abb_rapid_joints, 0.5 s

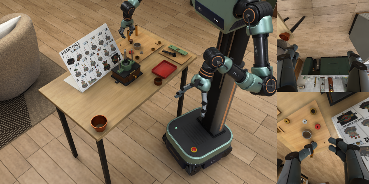R joints -25 65 98 51 -71 16, 325 -556 192, -2 -18 -98, 100 -8 0, 29, tips 0 -24 145, 12 22 146, -12 23 146. L joints 7 36 133 31 -108 -58, 469 332 411, 44 8 -89, -18 98 0, 126, tips 0 75 145, 12 -74 147, -12 -74 147. Torso joints 920. Base. Camera 1069 952 1382, -33 -60 -73, -87 50 -2
T_ROB_R: MoveAbsJ [-25.2,64.5,98.3,50.6,-71.3,16.1], vmax, fine, tool0;
T_ROB_R: g_MoveTo 29.3;
T_ROB_R: Set_thumb [0.0,-23.8,145.4];
T_ROB_R: Set_index [11.5,22.4,146.2];
T_ROB_R: Set_middle [-11.5,22.8,146.4];
T_ROB_L: MoveAbsJ [7.2,36.0,132.5,30.7,-107.7,-57.9], vmax, fine, tool0;
T_ROB_L: g_MoveTo 126.1;
T_ROB_L: Set_thumb [0.0,75.1,145.4];
T_ROB_L: Set_index [11.5,-74.1,146.5];
T_ROB_L: Set_middle [-11.5,-74.1,146.5];
Set_torso [919.7];
Set_base [0.0,0.0,0.0];

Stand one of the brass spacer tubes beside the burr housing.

T_ROB_R: MoveAbsJ [-32.0,70.5,75.0,75.6,-54.3,2.7], vmax, fine, tool0;
T_ROB_R: g_MoveTo 29.7;
T_ROB_R: Set_thumb [0.0,-23.9,145.5];
T_ROB_R: Set_index [11.5,22.7,146.2];
T_ROB_R: Set_middle [-11.5,22.9,146.9];
T_ROB_L: MoveAbsJ [7.2,35.9,132.5,30.6,-107.8,-58.0], vmax, fine, tool0;
Set_base [-0.1,0.0,0.0];
